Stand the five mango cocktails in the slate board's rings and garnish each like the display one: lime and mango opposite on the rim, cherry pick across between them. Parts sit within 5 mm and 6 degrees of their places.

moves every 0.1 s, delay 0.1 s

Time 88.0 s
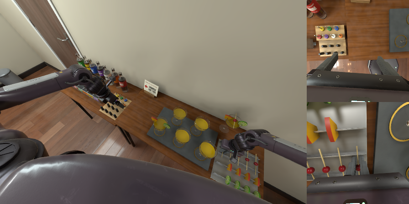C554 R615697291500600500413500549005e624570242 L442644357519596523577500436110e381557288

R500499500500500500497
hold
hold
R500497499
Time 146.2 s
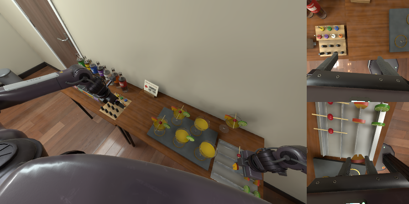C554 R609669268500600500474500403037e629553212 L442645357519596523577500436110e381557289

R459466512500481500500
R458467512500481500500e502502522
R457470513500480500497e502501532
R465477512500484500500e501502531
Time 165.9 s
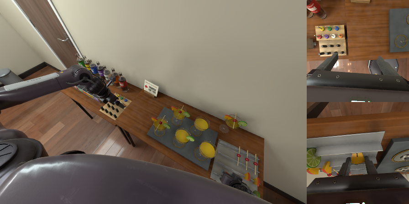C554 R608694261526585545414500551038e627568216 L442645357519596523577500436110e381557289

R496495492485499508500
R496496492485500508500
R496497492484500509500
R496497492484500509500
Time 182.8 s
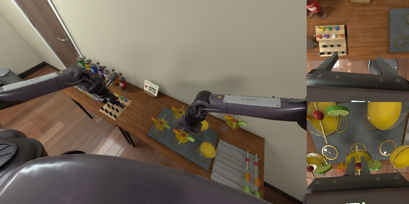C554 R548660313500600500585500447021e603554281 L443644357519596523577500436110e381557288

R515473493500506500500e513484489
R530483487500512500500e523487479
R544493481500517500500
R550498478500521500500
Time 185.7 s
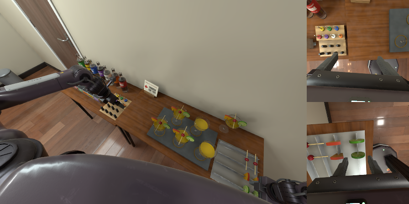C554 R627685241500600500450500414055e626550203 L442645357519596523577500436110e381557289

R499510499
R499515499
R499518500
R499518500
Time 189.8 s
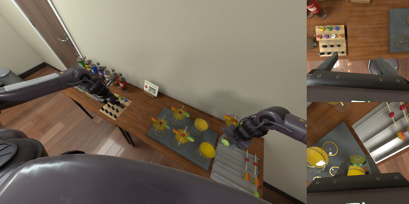C554 R600658298500600501556501417046e628555235 L442645357519596523577500436110e381557289

R476495547501475500500e482500552
R478499543501477499500e479500549
R484500532500483500500
R491499519500490500500
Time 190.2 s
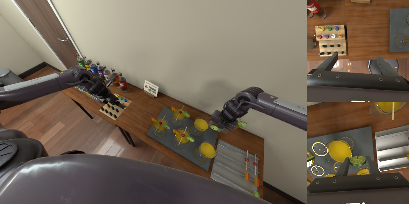C554 R590657318500600500582500442046e622555256 L442645357519596523577500436110e381557288

R496500507501496500500
hold
hold
hold
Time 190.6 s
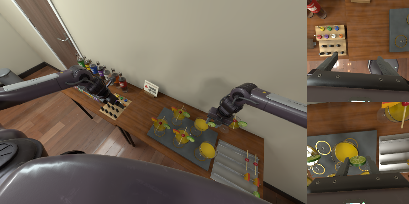C554 R589657322500600501585500447046e619556261 L442645357519595523577500436110e381557288

hold
hold
R501502500500499500500
R502504500499499500500
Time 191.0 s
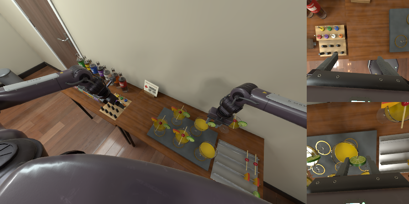C554 R589657322500600501585500447046e619556261 L442645357519596523577500436110e381557288

R502506499
R501508499
R501510499
R501510499
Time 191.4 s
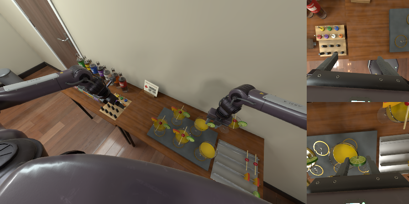C554 R590660322500600499585500448046e618557263 L442645357519596523577500436110e381557288

R500509498
R500507498500500500509
hold
hold
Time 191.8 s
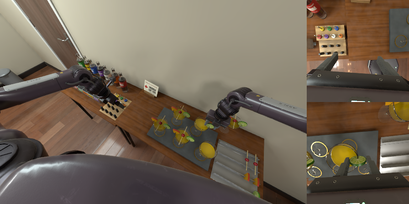C554 R590664322500600499585500448046e618559263 L442645357519596523577500436110e381557288

R500500499
hold
hold
R501497498
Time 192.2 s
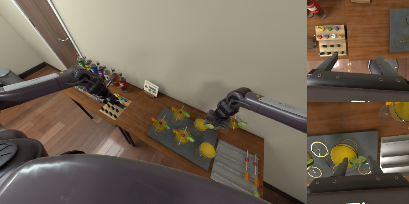C554 R590664322500600499585500448055e617559263 L442645357519596523577500436110e381557288

R501487498
R501477498501501500497
R504472494500504500500
R509474486500507500500
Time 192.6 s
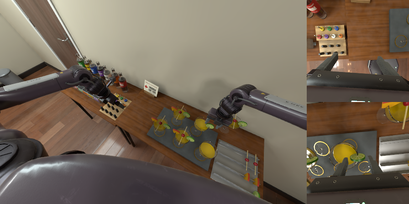C554 R590659322500600500585500447055e619557262 L442645357519596523577500436110e381557288

R518483474500514500500
R527492463500521500500
R530497457500524500500
R531500456500525500500
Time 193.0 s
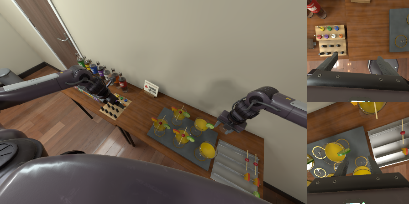C554 R599651309500600500569500428052e625554249 L442645357519596523577500436110e381557288

R529506458500523500500
R527513461500522500500
R526520463499524500500
R525526464499527500500
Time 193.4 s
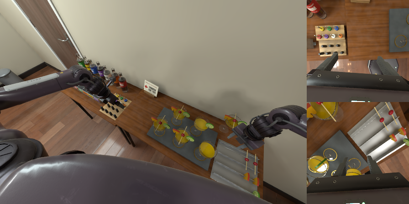C554 R611655292500600500539500408052e629553230 L442645357519596523577500436110e381557289

R525529465500527500500
R525529464500526500500
R525529464501525500500
R524530465501525500500
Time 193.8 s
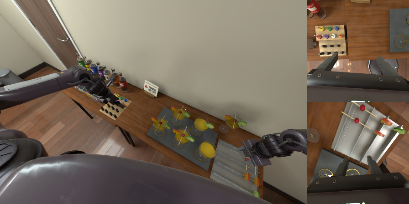C554 R620666278500600499504499400052e629554219 L442645357519596523577500436110e381557289

R524530464500525500500
R523529466500524500500
R521525470500521500500
R517520476500517500500
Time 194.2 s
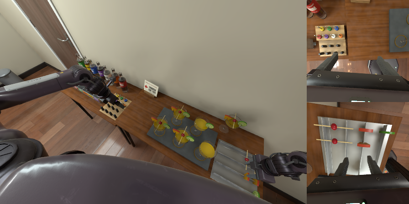C554 R632681262500600500463500407052e629554214 L442645357519596523577500436110e381557289

R510512485500511499500
R504505492500505499500
R500501497
hold
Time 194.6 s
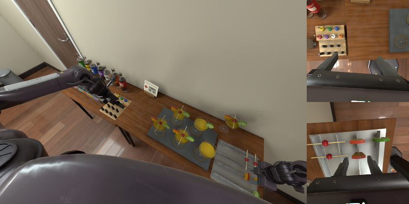C554 R636686256500600500450500413052e628555214 L442645357519596523577500436110e381557289

R499499499
hold
R500500499
R498503499
R497506499501501501500
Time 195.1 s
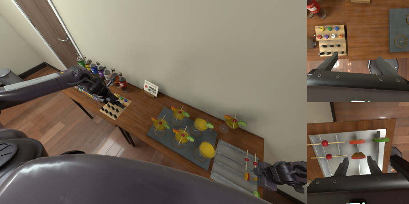C554 R636686256500600500450500413052e629555213 L442645357519596523577500436110e381557289

R498510499
R499512499
R499512499e501506514
R500509499e500504511
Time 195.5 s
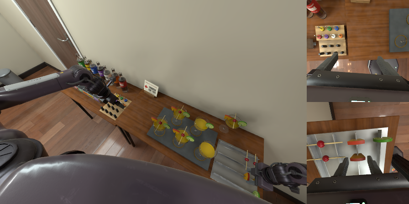C554 R635691256499600500450500414052e629557216 L442645357519596523577500436110e381557289

R500504501
hold
hold
R499499499500500499497
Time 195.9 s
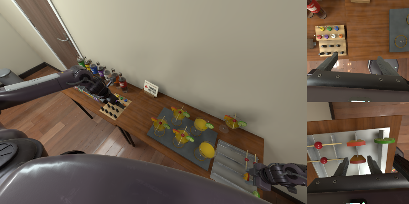C554 R635694256499600500450500414052e629558219 L442646357519596523577500436110e381557289

hold
hold
R500499500500500500496
hold
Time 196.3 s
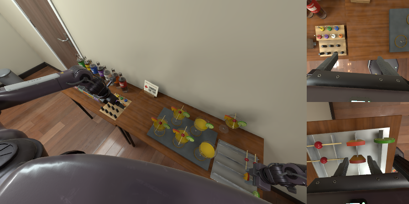C554 R635694256500600500450500414052e629558219 L442646357519596523577500436110e381557289

R499499499500500500497
R499499499
R499499499500500500497
hold
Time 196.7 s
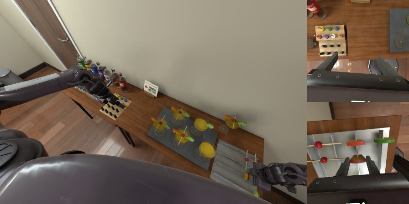C554 R635694256500600500450500414044e629558219 L442646357519596523577500436110e381557289

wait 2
R500500499
R500500499500500500497
R500500499500500500496
R500500499500500500509
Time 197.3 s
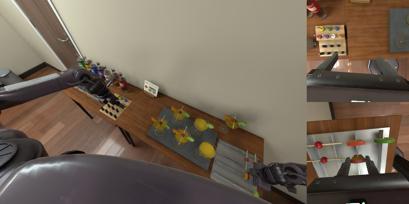C554 R635694256500600500450500414042e629558219 L442646357519596523577500436110e381557289

R499500499500500500497
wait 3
R500500499500500500496
R500500499500500500509
R500500499500500500497
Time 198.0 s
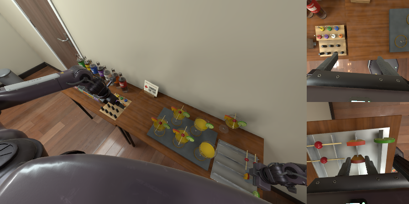C554 R635694256500600500450500414038e629558219 L442646357519596523577500436110e381557289

R499500499500500500496
R499500499500500500509
R499498499
R500487500
R499476501501499500500
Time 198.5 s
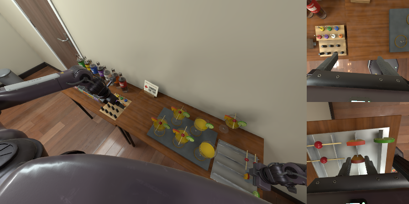C554 R635693256500600500450500414037e629558219 L442646357519596523577500436110e381557289

R492470508501495500500
R484469517500490500500
R476471526499484500500
R471474532500481500500
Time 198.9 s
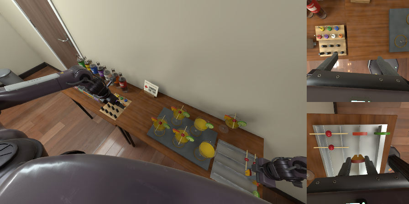C554 R631680261500600500459500409038e628553213 L442645357519595523577500436110e381557290

R470476535500480500500
R470476535500480500500
R470475534500480500500
R469475533500480500500
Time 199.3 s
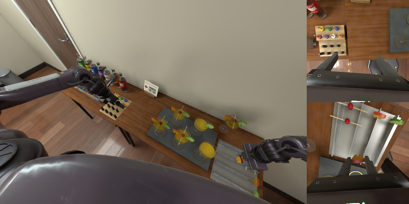C554 R618669277500600500489500401038e629554217 L442646357519596523577500436110e381557289

R469476533500480500500e500500532
R470476534500480500500
R471475534500481500500
R469476534500480500500
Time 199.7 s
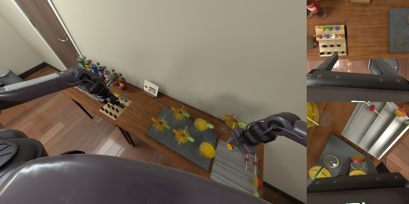C554 R605659292500600500519500402038e629554229 L442645357519596523577500436110e381557289

R469477534500479500500
R469478534500479500500
R469481535500480500500
R468486537500481500500
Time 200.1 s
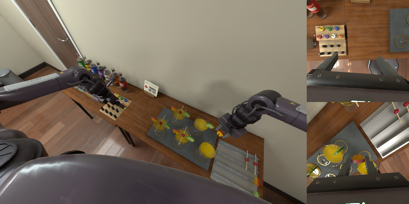C554 R592649308500600500549500413038e626553245 L442645357519596523577500436110e381557289

R467495537500481500500e477498547
R467505537501481500500e473500546
R470514535501480500500
R473520531501480500500
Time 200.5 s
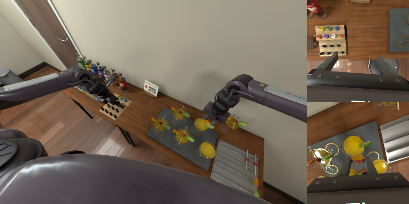C554 R578648325500600500572500431038e617553265 L442645357519596523577500436110e381557288

R480519522501485500500
R488513513501490500500
R495506505
R500501500500499501500
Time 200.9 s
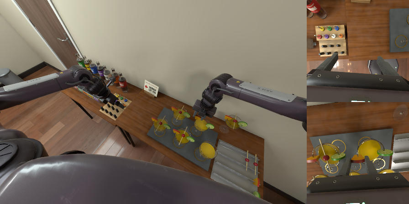C554 R571655333500600500584500446038e608556276 L443645357519596523577500436110e381557288

hold
hold
hold
R500500498
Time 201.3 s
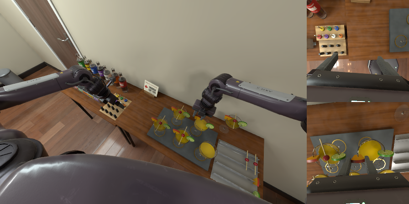C554 R570656334499600500585500447038e607556277 L442645357519596523577500436110e381557288

R500501498
R500503497500500499500
R500505497
R500507498
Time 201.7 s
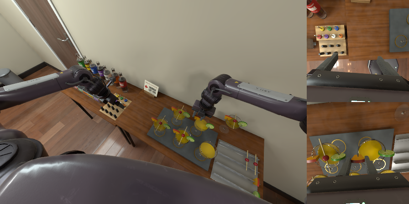C554 R570657334500600500585500447038e607557277 L442645357519596523577500436110e381557288

R501506498501500500510
R501502499501500500503
R501502499
R500506499
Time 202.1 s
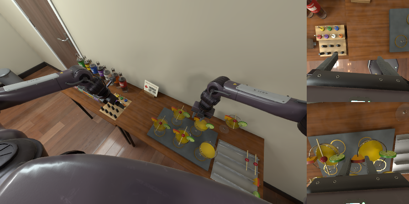C554 R570659334501600500585500447038e607558277 L442645357519596523577500436110e381557288

R501508498
R501507499
R501505499500500500510
hold
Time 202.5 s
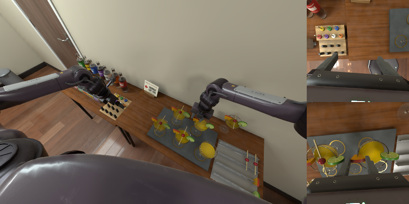C554 R570662334501600500585500447042e606559277 L442645357519596523577500436110e381557288

hold
hold
hold
hold
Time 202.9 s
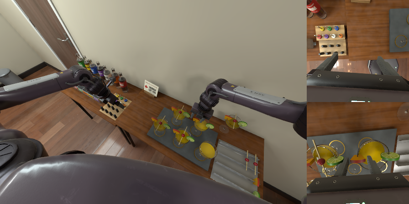C554 R570663334501600500585500447051e606560277 L442645357519596523577500436110e381557288

R500492498
R500481498
R503476493500504500497
R509480485500513500496
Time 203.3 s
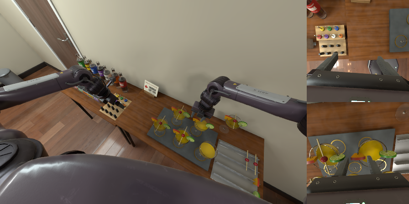C554 R570658333501600500585500447051e607558277 L442645357519596523577500436110e381557288

R515488475500522501500
R519494468500528501500
R520497465500532500497
R520498467500533500500e519499472
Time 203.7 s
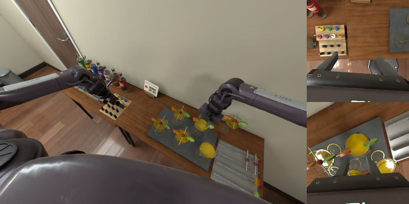C554 R576653322500600501561500421044e615557267 L442645357519596523577500436110e381557288

R522499468500533500497
R525499467500533500500
R529501468500532501497
R535505470500531501500
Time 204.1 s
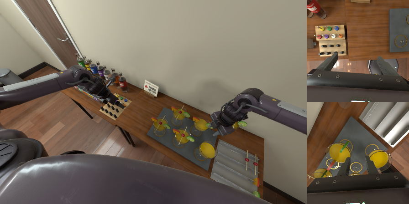C554 R586652308501600501515501401038e623556253 L442645357519596523577500436110e381557288

R535509474499532500497
R530511480499532500500
R526513484500532500497
R526516485500532500500
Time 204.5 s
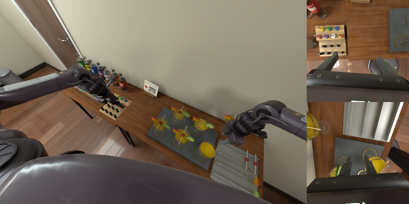C554 R600657299500600500467500406032e628557239 L442645357519596523577500436110e381557289

R528518484500533500497
R530519483500533500500
R531519482501532500497e501500488
R531520482501532500500e501499490
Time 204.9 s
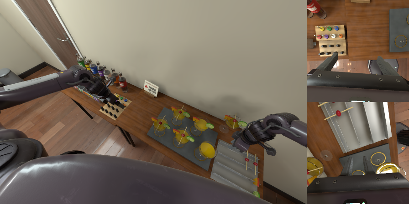C554 R611664292500600500429500429029e629558230 L442645357519596523577500436110e381557289

R530520483500533500497
R530520483500533500500
R530519483500533500500
R530519483500532500500
